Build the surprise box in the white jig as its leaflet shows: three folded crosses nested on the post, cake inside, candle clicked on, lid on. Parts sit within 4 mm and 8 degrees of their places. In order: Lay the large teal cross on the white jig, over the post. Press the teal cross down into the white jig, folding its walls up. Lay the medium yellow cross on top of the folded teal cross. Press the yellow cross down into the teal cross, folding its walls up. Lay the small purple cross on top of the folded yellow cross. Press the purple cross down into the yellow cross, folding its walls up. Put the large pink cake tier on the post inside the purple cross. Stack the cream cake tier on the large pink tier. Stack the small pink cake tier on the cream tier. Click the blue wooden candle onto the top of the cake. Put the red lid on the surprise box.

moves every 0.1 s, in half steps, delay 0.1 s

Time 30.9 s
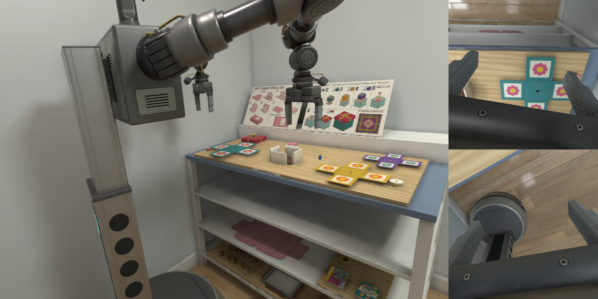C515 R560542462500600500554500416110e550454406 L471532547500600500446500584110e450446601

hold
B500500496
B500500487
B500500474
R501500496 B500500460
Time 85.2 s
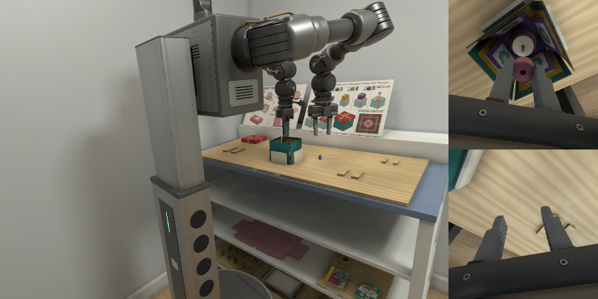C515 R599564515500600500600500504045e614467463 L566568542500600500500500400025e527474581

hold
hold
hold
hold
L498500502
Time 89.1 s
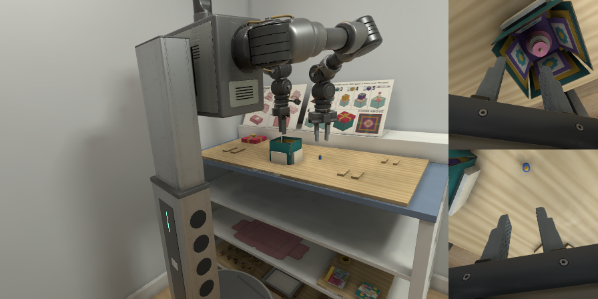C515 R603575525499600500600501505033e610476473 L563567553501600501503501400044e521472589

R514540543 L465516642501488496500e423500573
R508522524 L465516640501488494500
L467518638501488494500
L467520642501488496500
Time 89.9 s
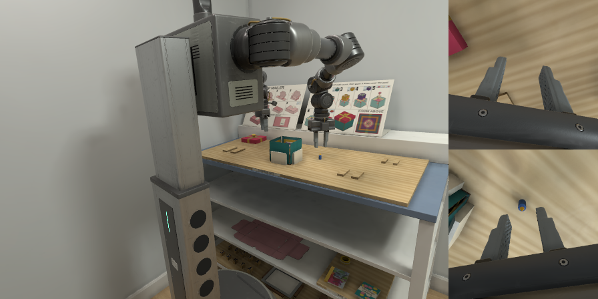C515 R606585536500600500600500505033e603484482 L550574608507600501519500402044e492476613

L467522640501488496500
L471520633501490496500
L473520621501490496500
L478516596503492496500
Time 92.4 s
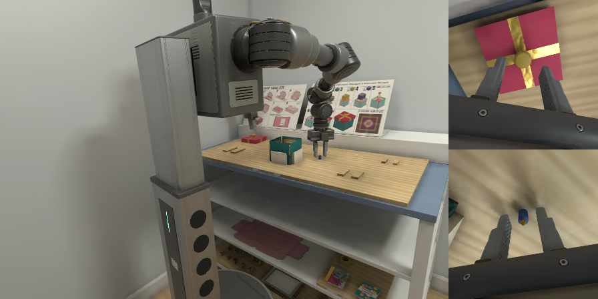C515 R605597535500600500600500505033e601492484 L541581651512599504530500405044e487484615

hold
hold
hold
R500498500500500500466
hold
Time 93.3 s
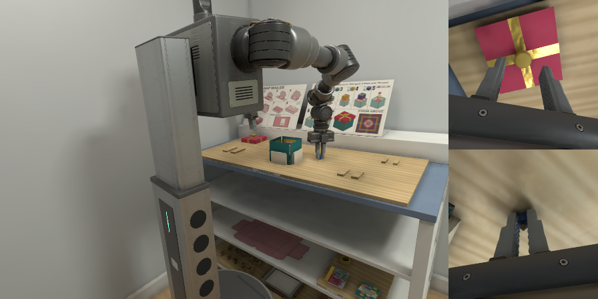C515 R605598535500600500600500505012e601493484 L541581651512599504530500405044e487484615

R500496498
R500478498
R498454500
R491416502
R479386504500502500500
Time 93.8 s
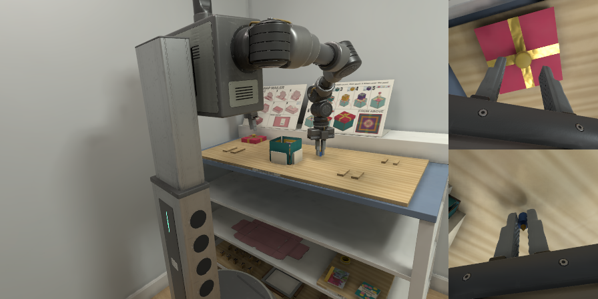C515 R605592535500600500600500505012e602490483 L541581651512599504530500405044e487484615

R449378509e507412495
R416394512498504502500
R384426519498504502500
R369462524498504502500
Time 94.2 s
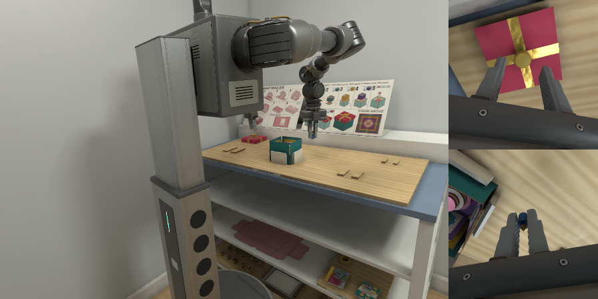C515 R594571537500600500600500503012e604475482 L541581651512599504530500405044e487484615

R371490524498504500500
R390504520500504500500e458506547
R420508513500504500500 Le502494500
R450506507
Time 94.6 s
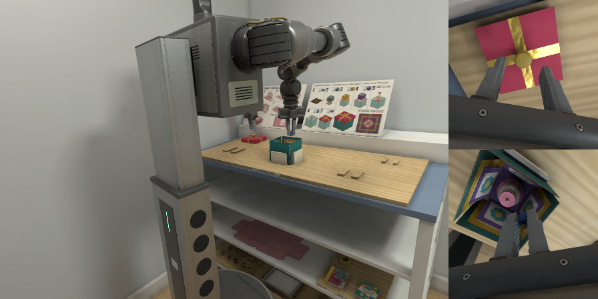C515 R570569541501600500600499501012e596473491 L541581651512599504530500405044e487484615

R475504503
hold
hold
hold
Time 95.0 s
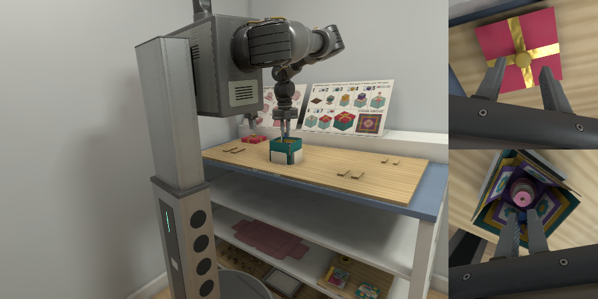C515 R565569542500600500600500500012e593474495 L541581651512599504530500405044e487484615

hold
R500516500 L500514498
R500534500 L500532498
R500554500 L500544498
R502558500 L500544500
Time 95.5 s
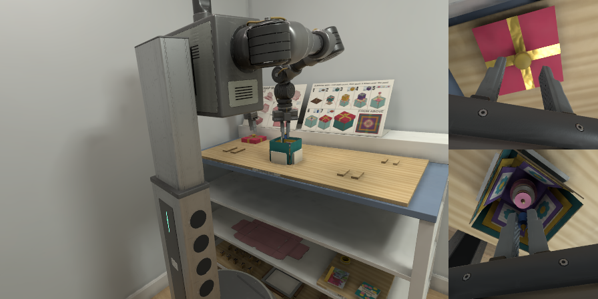C515 R565572542500600500600500500012e593476495 L541583651512599504530500405044e488486614

R500550498 L500538502
R500536498502500500500 L500528500
R498526498 L500514498
R500522500
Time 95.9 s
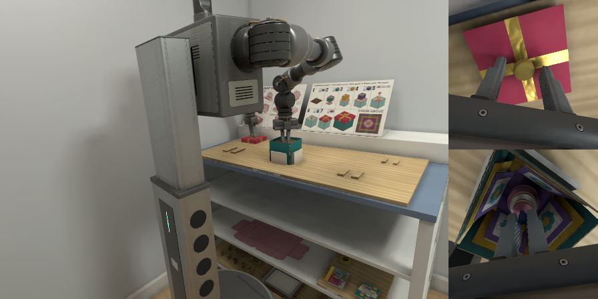C515 R565582542500600500600500500012e592484496 L541591651511599504530500405044e490492613

R500520500
R500520500
R500520500
hold
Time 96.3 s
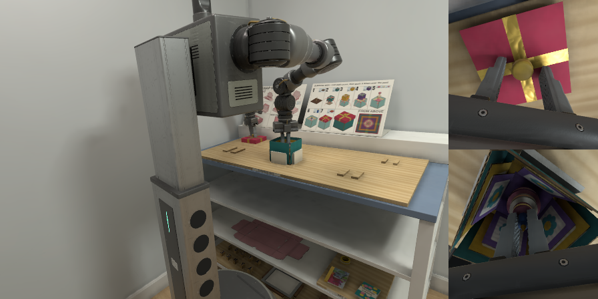C515 R565585542500600501600500500012e592486496 L540592651512599504530500405044e490492613

R500508498
R500502498
hold
hold
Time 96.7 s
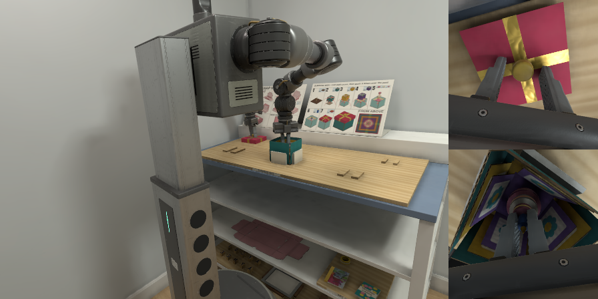C515 R565585542500600501600500500012e592486495 L541592651512599504530500405044e490492613

hold
R500500500
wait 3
R500500500500500500510 L500500500500500500467
R500500500500500500506
hold
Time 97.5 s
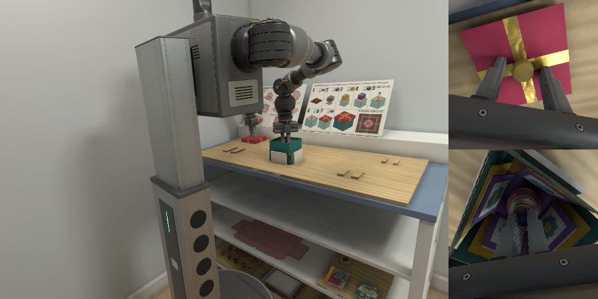C515 R565585542500600500600500500012e592486496 L541592651512599504530500405044e490492613

hold
hold
hold
R500492498 L501494496
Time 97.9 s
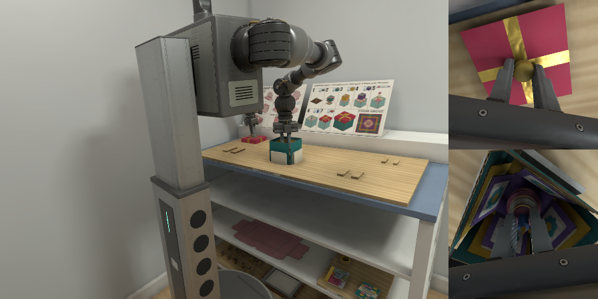C515 R565585542500600500600500500018e592486496 L541592651512599504530500405024e490492613

R500476498 L503480482
R500454498 L510464459
R500430498 L517450420498500498500
R502420498 L523442388499500496500
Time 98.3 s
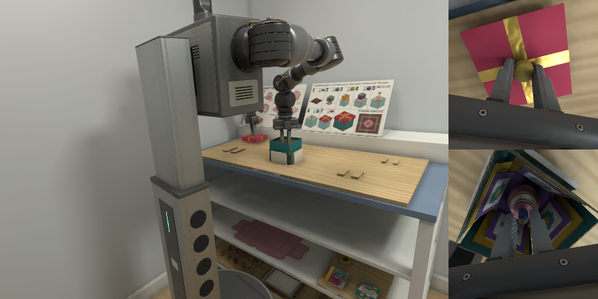C515 R566579542500600500600500500018e592483495 L542588646512599504530500405024e488489614

R505428495 L527442369
R521448486 L528446363498500498500
R555466468e537464458 L530450363498500498500
R589480452 L531452361499500496500
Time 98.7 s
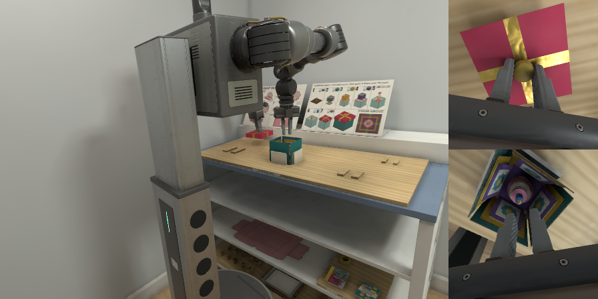C515 R568566540500600500600500500018e595474492 L547576621515599504531499405024e483480617

R607490439 L531454361e538468483
R610496436 L531454359498500498500
R599498442 L531454359498502498500
R578502454 L529458359499502496500
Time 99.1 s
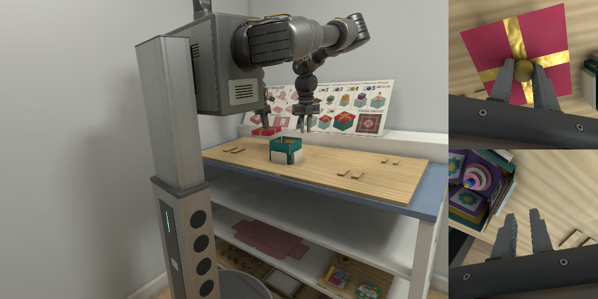C515 R588564529500600500600500500018e606470479 L553567594517598504531498405024e489474614

R552500471 L528458363
R530500483 L529464361500500498500e585474439
L529468361501500496500e589474427
R505500497 L528474363e586480423
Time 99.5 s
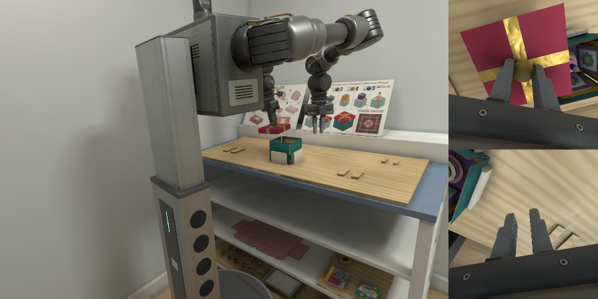C515 R598564524500600500600500500018e611470470 L559560567519598504530498405024e503469605

L526486377498500498500e575492427
L521502402498500498500
L514516439
L505520472
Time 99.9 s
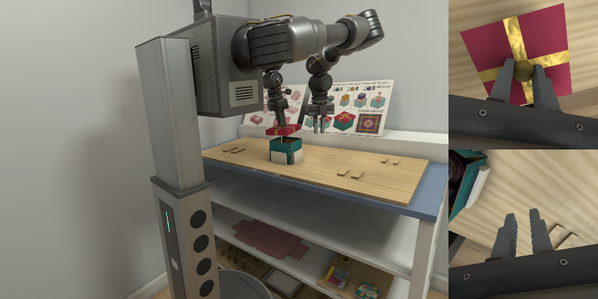C515 R599564523500600500600500500018e611470469 L563558544521598504530497405024e518467591

L502514492
hold
hold
hold
L498512500
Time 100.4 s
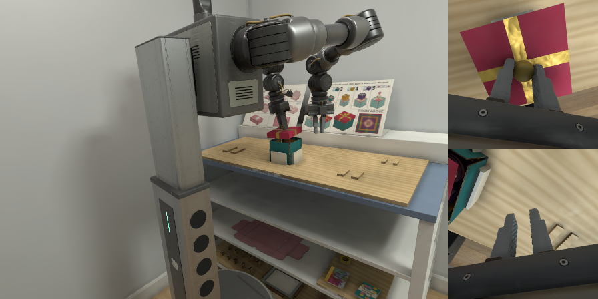C515 R598564523500600500600500500018e611470469 L564560542522598504530497405024e521470588

L498524500500500498500
L500526500
L502518500
L502510498
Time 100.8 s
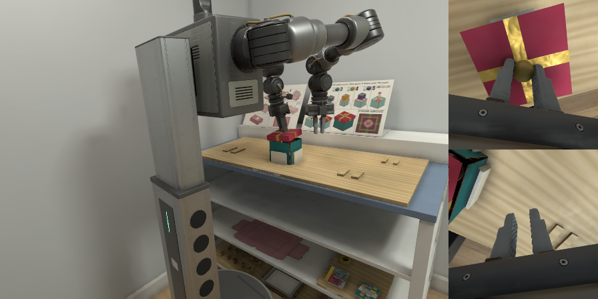C515 R598564523500600500600500500018e611470469 L564563542522597504530497405024e521472588

L504504499
L506500499
L508500502
L506502501500500502500
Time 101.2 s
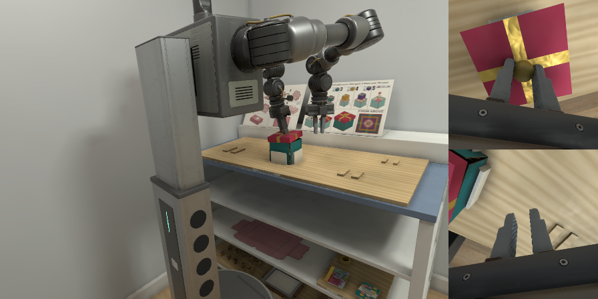C515 R598564523500600500600500500018e611470469 L565565542522597504530497405024e522474588

L504504501501500504500
L502506498501500506500
L502508498500500508500
L504510499500500510500
